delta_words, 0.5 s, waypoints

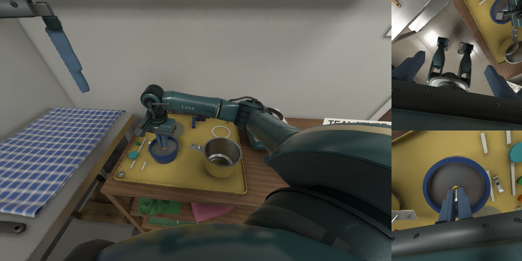R -131 424 392, -1 100 0, -97 -1 25, 7. L -212 84 161, 0 100 0, 82 0 57, 110. Base. Head -35 42. Camera 1309, 0 67 74, 100 0 0

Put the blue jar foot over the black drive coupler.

R right 77 up 90 away 28 ccw 37 close 7 L right 0 B500500500
